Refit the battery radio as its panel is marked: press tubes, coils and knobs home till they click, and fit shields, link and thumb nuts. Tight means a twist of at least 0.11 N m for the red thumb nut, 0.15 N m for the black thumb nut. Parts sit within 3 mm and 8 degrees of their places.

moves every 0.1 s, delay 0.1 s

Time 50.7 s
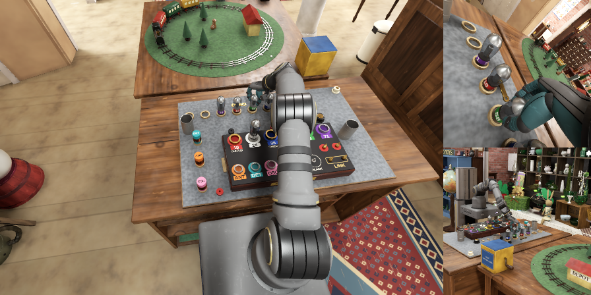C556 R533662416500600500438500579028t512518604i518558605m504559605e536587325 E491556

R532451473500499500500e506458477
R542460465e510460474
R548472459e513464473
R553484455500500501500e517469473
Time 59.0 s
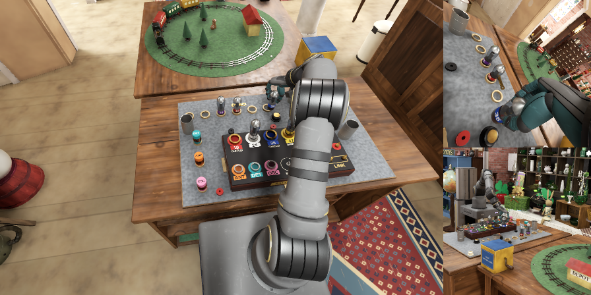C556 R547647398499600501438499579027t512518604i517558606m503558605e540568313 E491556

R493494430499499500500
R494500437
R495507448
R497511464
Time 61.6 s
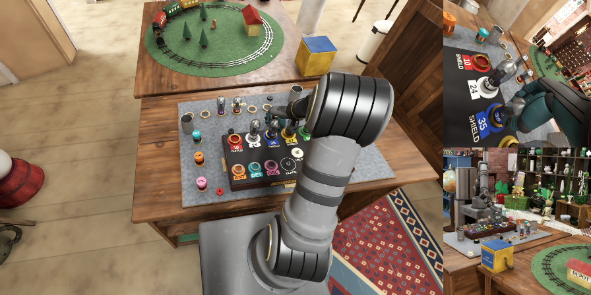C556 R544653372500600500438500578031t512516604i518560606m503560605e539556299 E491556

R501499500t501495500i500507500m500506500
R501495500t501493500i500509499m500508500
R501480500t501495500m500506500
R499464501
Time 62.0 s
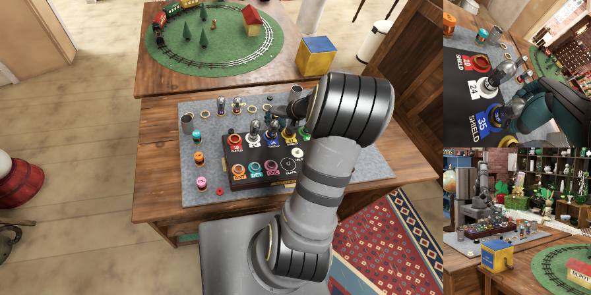C556 R545652372500600500438500578043t512511604i518567606m503567605e539556297 E491556

R496451506500498500500i500501500
R491450514500496500500
R481468528500494500500
R472491540500493500500
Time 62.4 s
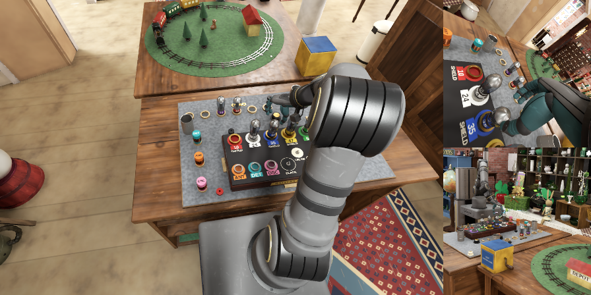C556 R543637374500600501436500577046t513510604i518569605m503569605e537553293 E491556

R466512548500492500500
R464522552500492500500
R464526552500492501500
R463528552500491501500
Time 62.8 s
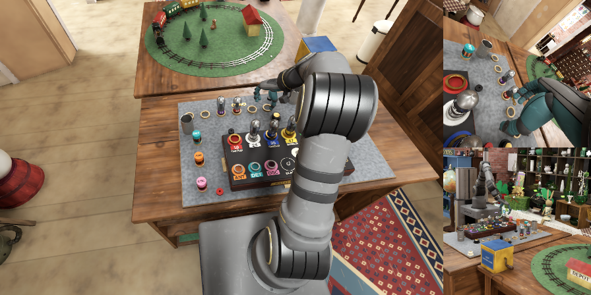C556 R532639389501600500429501571046t513510604i518569605m503569605e535561306 E491556

R463528551501491501500
R464528550501492500500
R468525546501493500500
R473522539501494500500
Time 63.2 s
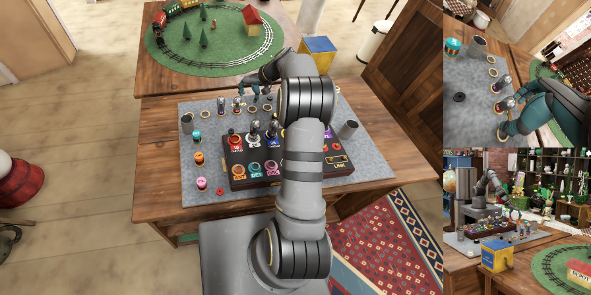C556 R520647406500600499423501563046t513510604i518569605m503569605e533577320 E491556

R482515526
hold
hold
hold
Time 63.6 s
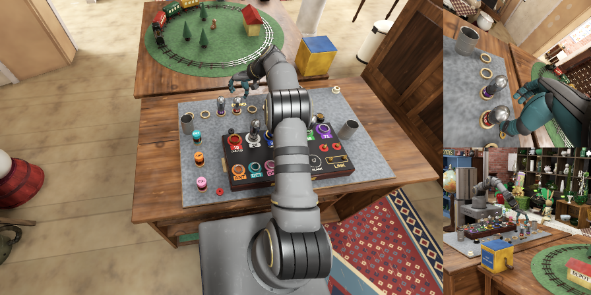C556 R515652414500600500420500560046t513510604i518569605m503569605e532586325 E491556

hold
R500512500
R500523501500499501500
R500533500e498515506
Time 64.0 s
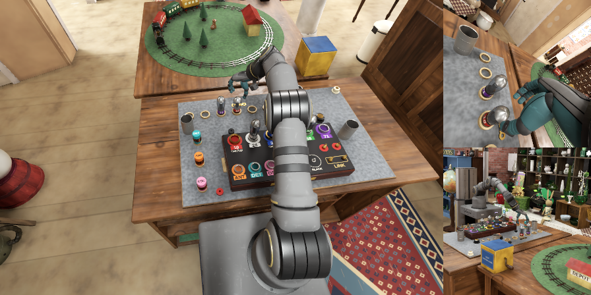C556 R514654414500600500420500560046t513510604i518569605m503569605e532587326 E491556

R500535501t500503500i500497500m500497500e498516506
R500531500500500500500t500505500i500495500m500495500
R501524500t500505500i500495500m500495500
R501515500t500505500i500495500m500495500
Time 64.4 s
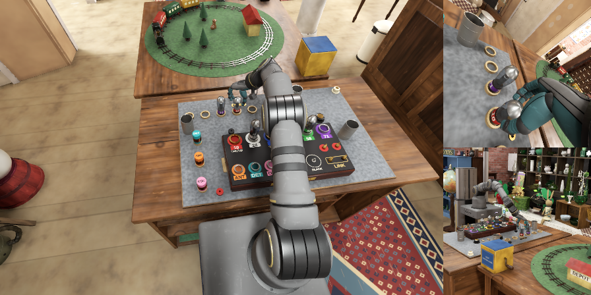C556 R514665414499600500420500559039t513513604i518565605m503565605e532593328 E491556

Rt500504500i500495500m500495500
Rt500504500i500495500m500495500
Rt500504500i500495500m500495500
Rt500504500i500495500m500495500
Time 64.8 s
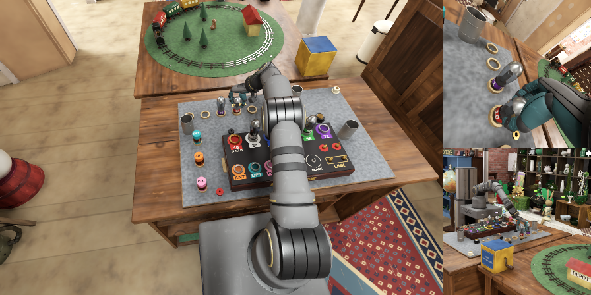C556 R514666414500600500420500559029t513517605i518559606m503558606e532593328 E491556

Rt500499500i500501500m500494500
R500493498t500505499i500497499m500499499
R500477495t501510498i499495499m500499499
R499462487
R498452474t500509498m501498499
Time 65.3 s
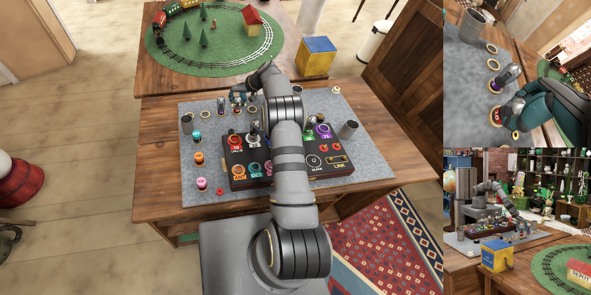C556 R514662414500600500420499559028t513518604i518559605m503558605e531588326 E491556

R496454460i500493499m501496499
R495462447t500510498i500492498
R494474437499500500500t500511498m500495499
R493484432t501513498i500491498
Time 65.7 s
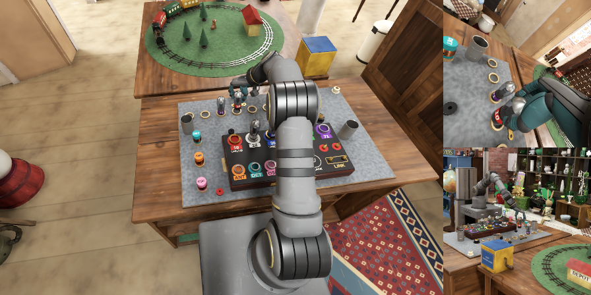C556 R513648401500600501420499560027t513518604i518558605m504558605e530569314 E491556

R493492430m500495498
R493497429t501513497i499492498
R494503435
R496510447499500499500
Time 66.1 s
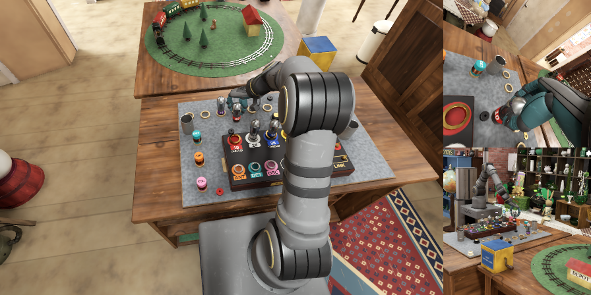C556 R511645379500600501420499560026t513518605i518558605m503557605e531555298 E491556

R497513464
R499511480
R500506492
hold
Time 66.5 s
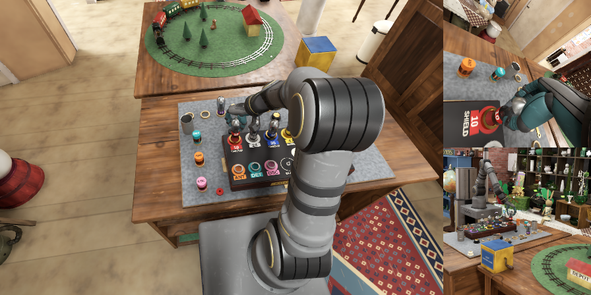C556 R510647367501600500420500560026t513518604i518558605m503557605e532553292 E491556

hold
R500504501498500502500
R501507501498500504500
R501512501
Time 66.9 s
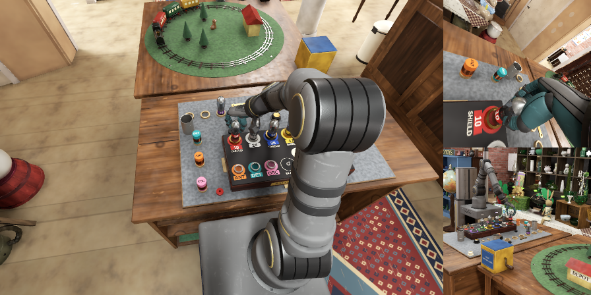C556 R510648367499600499420500560026t513518604i518558605m503557605e532553294 E491556

R501515501
R500516500
R500515500
hold
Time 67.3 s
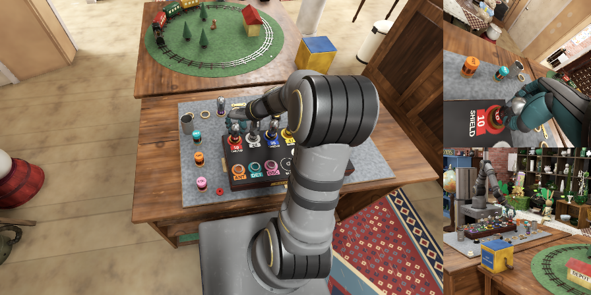C556 R510653367497600498420499560026t513518604i518558605m503557605e532555297 E491556

R501506500
hold
hold
hold
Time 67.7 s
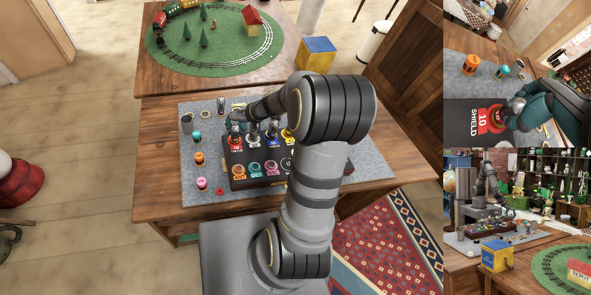C556 R510654367497600498420499560026t513519604i518558605m503557605e532555297 E491556

R500502500t500506499i500496499m500498499
Rt500499500i500499500m500499500
R500501500i500501500m500501500
Rt500499500i500502500m500502500
R500500500t500498500i500503500m500503500
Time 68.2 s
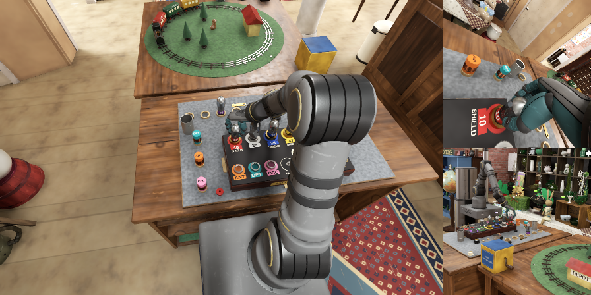C556 R510654367497600498420499560030t513517604i518560605m503559605e532555297 E491556

R500499500t500497500i500503500m500503500
R500498500t500492500i500508500m500509500
R501495500t500494500
R501482500
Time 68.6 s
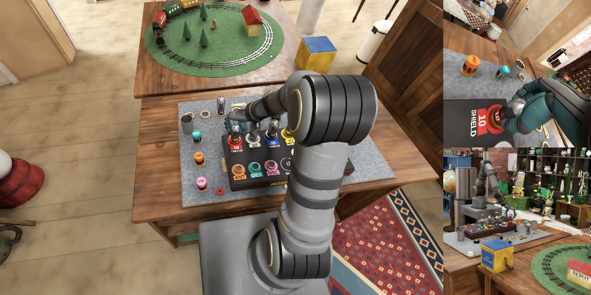C556 R510653367497600498420499560043t512511604i518567605m503566605e532555296 E491556

R500466502t500499500
R499452507
R496449514
R492461530500500499500m501500500
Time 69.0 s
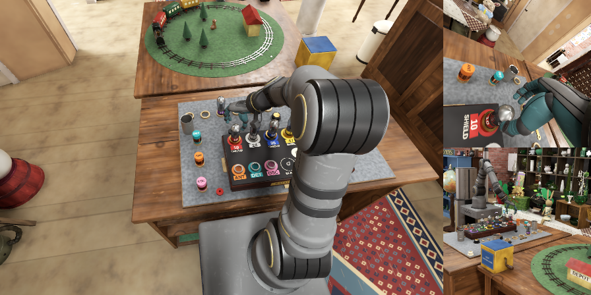C556 R509639368497600499420499560046t512510604i518568605m503568605e532552290 E491556

R488478544
R485498555e489521539
R484511559501500499500e487529546
R484520559
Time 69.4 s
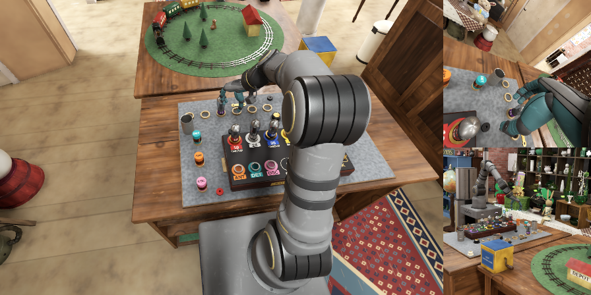C556 R505635384498600498420500560046t512510604i518568605m504568605e529557300 E491556

R484524559
R484526558
R484527556502500500500
R487528546
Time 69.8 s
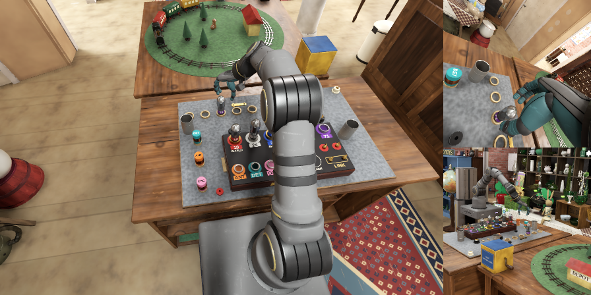C556 R500642403499600498420500560046t512510604i518568605m504568605e525571316 E491556

R491527533502500499500
R495520519
R498512509501500500500
hold
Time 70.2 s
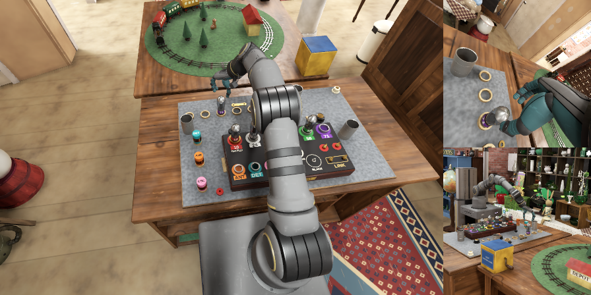C556 R497648411500600500420500559046t512510604i518568605m504568605e524582323 E491556

hold
hold
R501513500
R500524501
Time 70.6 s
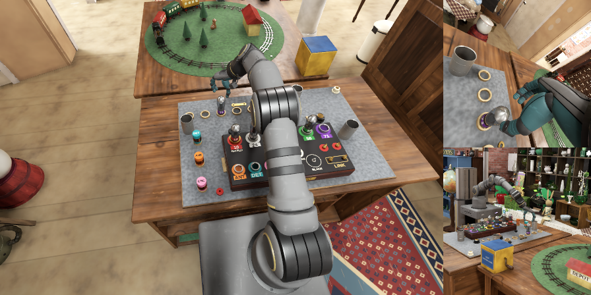C556 R497649412500600500420500559046t512510604i518568605m504568605e524583323 E491556

R500536501
R500538501t500503500i500497500m500497500
R501535500t500505500i500495500m500495500
R501527500t500505500i500495500
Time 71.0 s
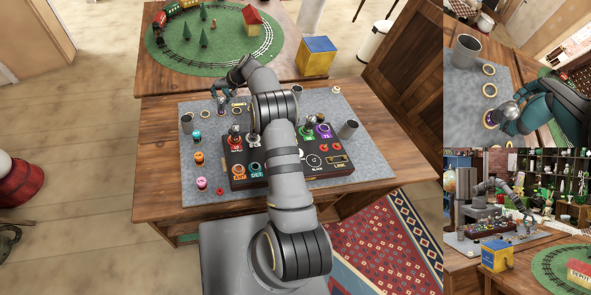C556 R497660412500600500420500559041t512512604i518566605m504566605e525588326 E491556

R501517500t500505500i500495500m500495500
Rt500504500i500495500m500495500
Rt500504500i500495500m500495500
Rt500504500i500494500m500495500
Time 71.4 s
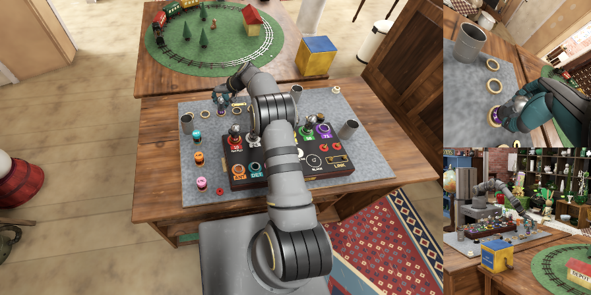C556 R497664412500600500420500559031t512517605i518560606m504560605e525589326 E491556

Rt500499500i500499500m500495500
Rt500499500m500495500
R502493499t501505499i500496499m500500499
R504478499t501511498i500493498m500500499
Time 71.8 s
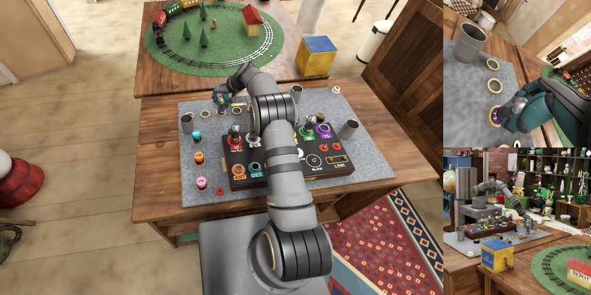C556 R497664412500600500420500559029t513515605i518559605m504557605e525589326 E491556

R511462497t501510499i500494499
R520450493t500509499m500498500
R532448489t501510498i499493498m500497499
R542452486t501511498i499492498e513465481
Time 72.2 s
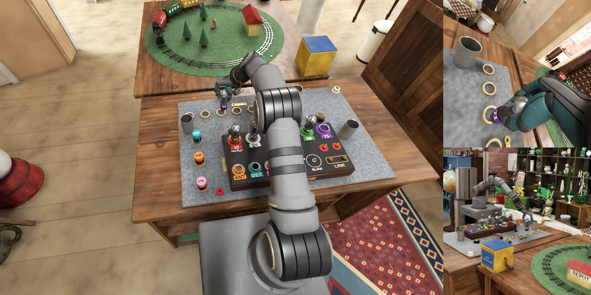C556 R503650410500600500420500560028t512518605i518558606m504558605e527580322 E491556

R550460483t501512498i499491498
R556468482t501513497m500497499
R560475480
R562480480
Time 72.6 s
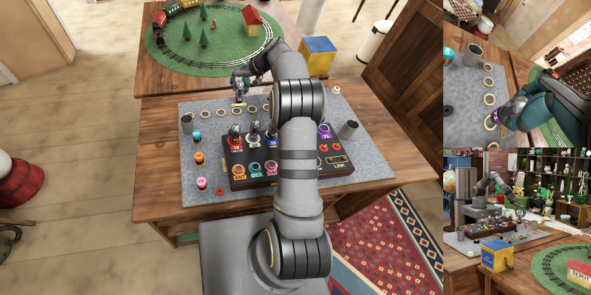C556 R520638405500600500420500560027t512518604i518558606m504557605e533572317 E491556

R563483479
R564484479
R564485479
R564485479
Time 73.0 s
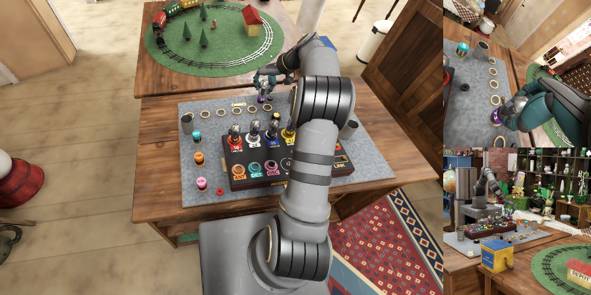C556 R540633398500600500420499560027t512518604i518558606m504557605e541567312 E491556

R563485479
R563485479
R563485479
R563486479
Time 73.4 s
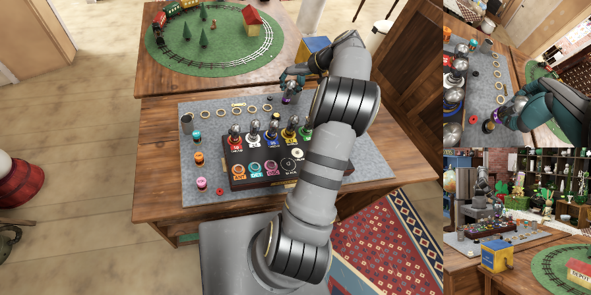C556 R561627391500600500420499559027t512518604i518558606m504557605e549567310 E491556

R564488479
R565492479
R563501479
R560515480
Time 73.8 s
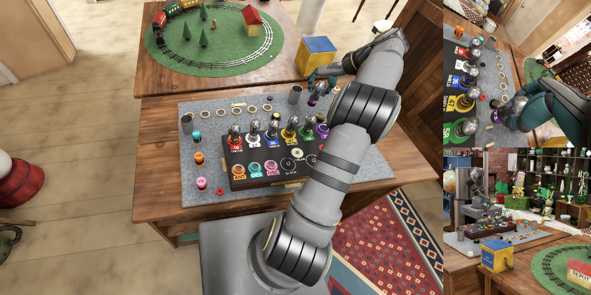C556 R582624384500600500420500559027t512518604i518558606m504557605e558571309 E491556

R549532484e524524504
R535548489e518523505
R520554493e511519506
R509553497
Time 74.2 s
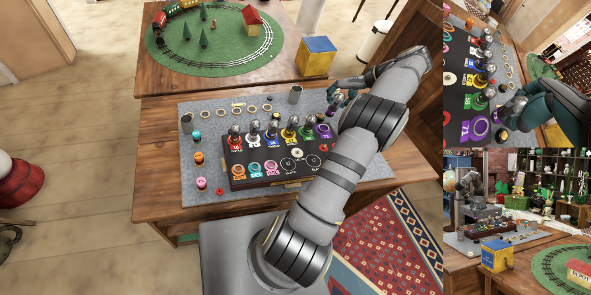C556 R595636380499600500420499559027t512518604i518558606m504557605e565579311 E491556

R503540499
R501524500
hold
hold
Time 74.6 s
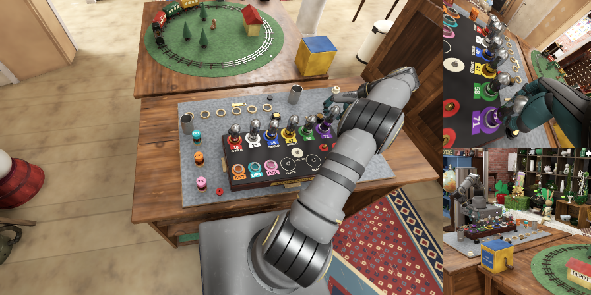C556 R596646379500600500420500559027t512518604i518558606m504557605e566582312 E491556

hold
hold
R499503501499501500500
R499507502498501500500
R499511502
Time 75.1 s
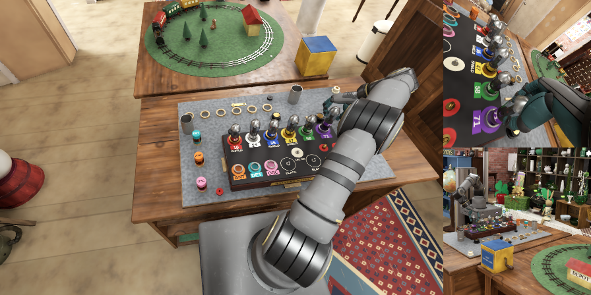C556 R596647379500600499420500560027t512518604i518558606m504557605e566582313 E491556

R499514501
R499515500
R499514500
R500510500
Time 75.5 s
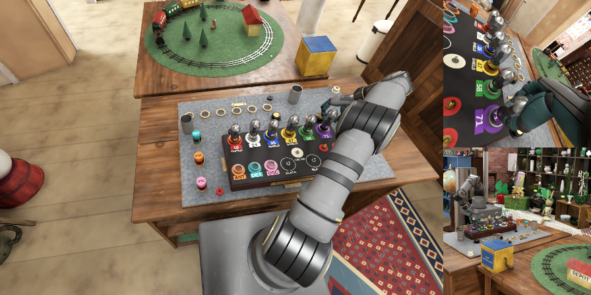C556 R596651380500600498420501560027t512518604i518558606m504557605e567584313 E491556

hold
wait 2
Rt500506499i500495499m500498500
R500501500t500499500i500499500m500499500
Ri500501500m500501500
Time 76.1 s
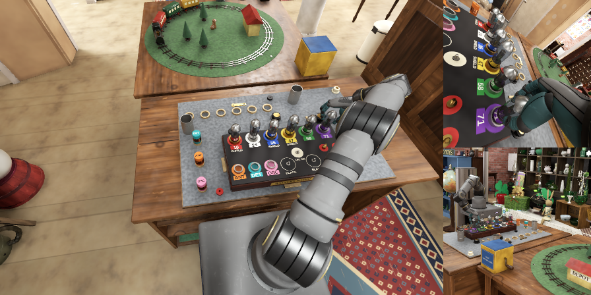C556 R596652380500600498420501560027t512518604i518559606m503558605e567584314 E491556

R500500500t500499500i500502500m500502500
Rt500499500i500503500m500503500
R500499500t500498500i500503500m500503500
R500498500t500492500i500509500m500509500
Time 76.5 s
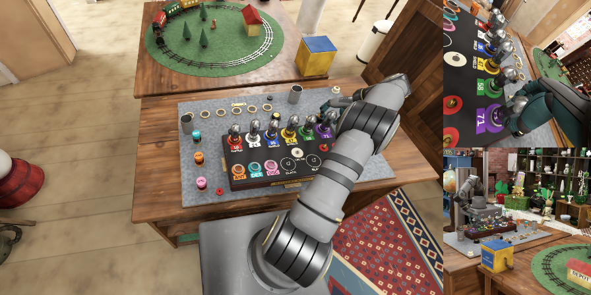C556 R596652380500600498420501560032t512516604i518561606m503560605e567584313 E491556

R500494500t500494500i500507500
R500480500
R499463500500498500500
R494447500500494500500t501500500
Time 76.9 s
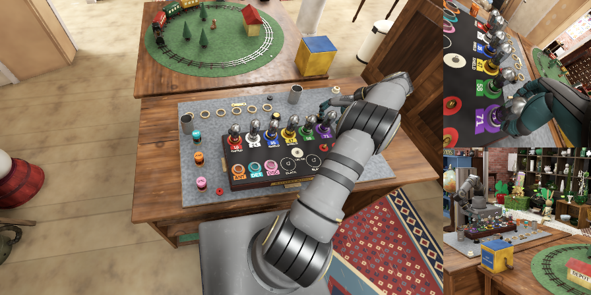C556 R596648380500600498420501560045t512510604i518568606m503568605e566582313 E491556

R488440499500488500500
R473444499500484500500
R459454498500482500500
R445470497500482500500
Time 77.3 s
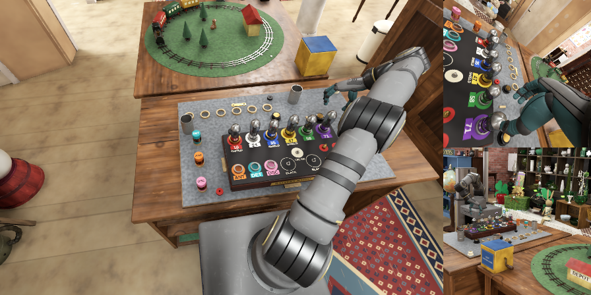C556 R591629379500600499413501549046t513510604i518569606m503568605e563577311 E491556

R437485496500482500500
R433498496500482501500
R432507496500482501500e467478495
R432514496500481501500
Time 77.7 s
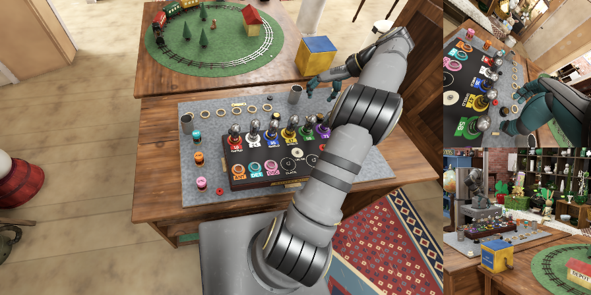C556 R572624378500600499405501531046t513510604i518569606m503568605e553568309 E491556

R432517496500482500500
R433519496500482500500
R433519496500482500500
R433519496500482500500
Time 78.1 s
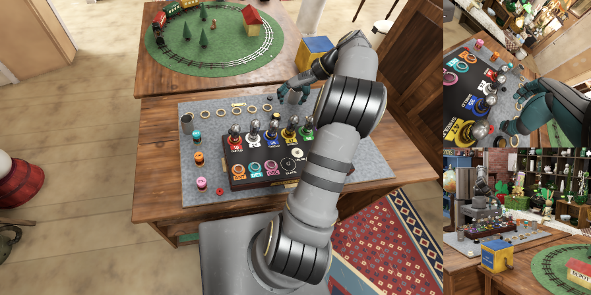C556 R549629377500600499401501510046t513510604i518569606m503568605e545565308 E491556

R433519496500481501500
R433519496500482501500
R434519496500482500500
R433519496500482500500
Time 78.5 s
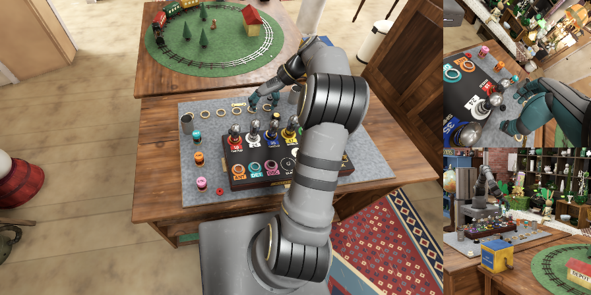C556 R527635376500600499401500490046t513510604i518569606m503568605e538565310 E491556

R434519496500482500500
R434519496500482501500
R434519496500482501500
R433519496501482501500
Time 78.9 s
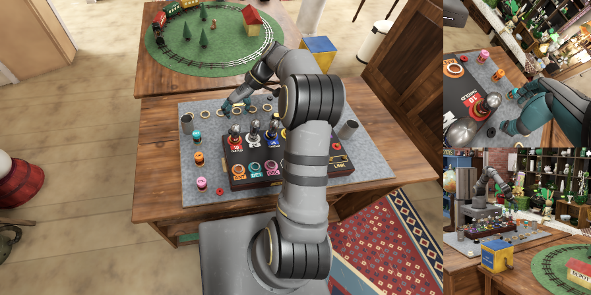C556 R506641375500600499405500469046t513510604i518569606m503568605e531568314 E491556

R434520496501482500500
R437525496501482501500
R442530497500482501500e469531516
R457535498500484501500
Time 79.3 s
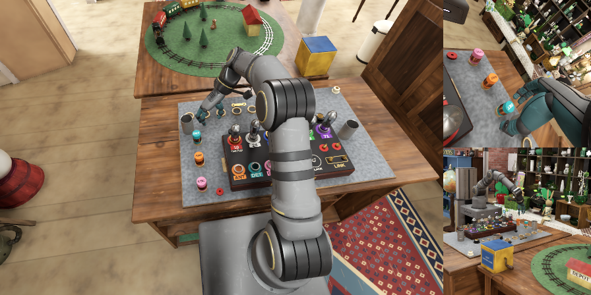C556 R484648373500600500413500450046t513510604i518569606m503568605e522576319 E491556

R472537498500487500500
R487528499500492500500
hold
hold
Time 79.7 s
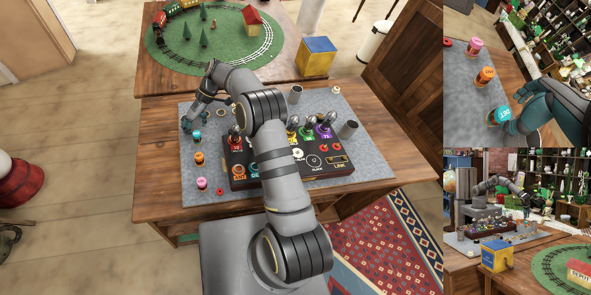C556 R475658373500600499421500439046t513510604i518569606m503568605e517585323 E491556

hold
R500501500
hold
R500506500
R500515500501499500500
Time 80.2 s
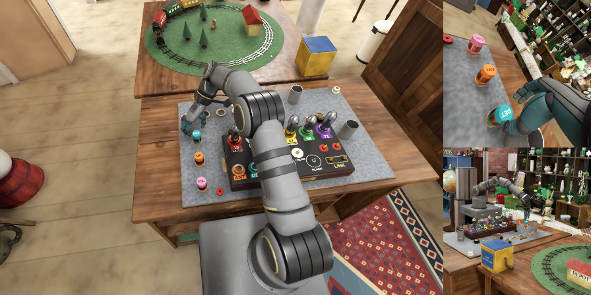C556 R474659373500600500421500438046t513510604i518569606m503568605e517585323 E491556

R501523500
R501527500
R501523501t500505500i500495500m500495500
R500517501
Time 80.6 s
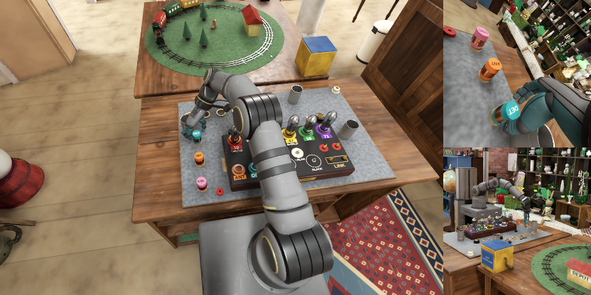C556 R474666373500600500422500438044t513511604i518568606m503568605e517589324 E491556

R500511500t500505500i500495500m500495500
Rt500504500i500494500m500495500
Rt500504500i500494500m500495500
R501501500t500504500i500493500m500495500
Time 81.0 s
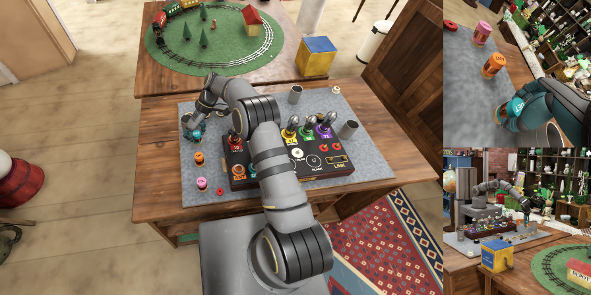C556 R474669373500600500422500438031t513516604i518560606m503561605e516590325 E491556

Rt500504500i500493500m500495500
Rt500499500i500498499m500495500
Rm500495500
Rt500505499i499495499m500500499
